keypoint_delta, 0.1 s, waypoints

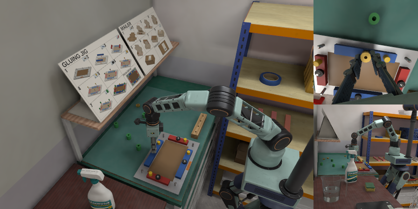R -40 928 818, -1 100 0, 1 0 100, 27. Base. Camera 1010, -2 62 79, 100 3 0

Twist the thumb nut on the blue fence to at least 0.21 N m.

R500500500516500495484500505 B500500500
